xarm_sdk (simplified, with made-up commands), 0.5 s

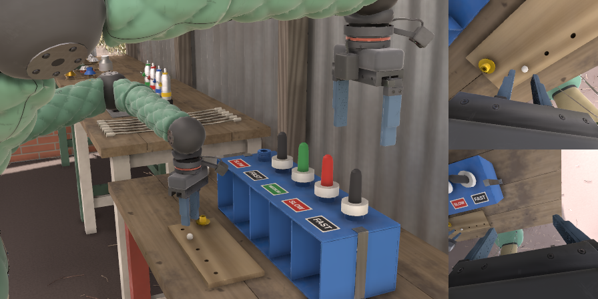R 721 -439 399, 0 0 -100, 0 -100 0, 110. L 598 63 69, 0 0 -100, -76 -65 0, 32. Base. Camera 236 -1101 611, 35 89 -29, 93 -37 -2
right.set_servo_cartesian([721.2, -439.3, 399.2, -179.9, 0.1, 0.0])
right.set_gripper_position(850)
left.set_servo_cartesian([598.0, 62.9, 68.8, -179.9, 0.1, -49.2])
left.set_gripper_position(248)
base.move(0.0, 0.0, 0.0)

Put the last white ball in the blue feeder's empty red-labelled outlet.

right.set_servo_cartesian([720.9, -439.4, 399.0, -179.9, 0.1, 0.0])
left.set_servo_cartesian([594.5, 62.3, 58.5, -180.0, 0.0, -39.8])
